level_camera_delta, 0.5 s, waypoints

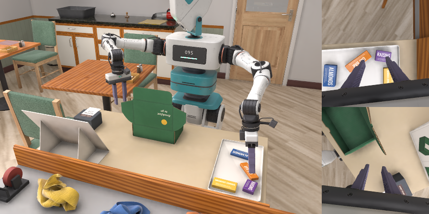R -228 664 1388, 0 100 0, -84 0 -54, 40. L 374 754 936, 10 98 -17, -26 -14 -96, 66. Base. Camera 845, 0 45 89, 100 1 0

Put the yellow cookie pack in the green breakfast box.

R500501499500501500500 L500500500500502500500 B509500439
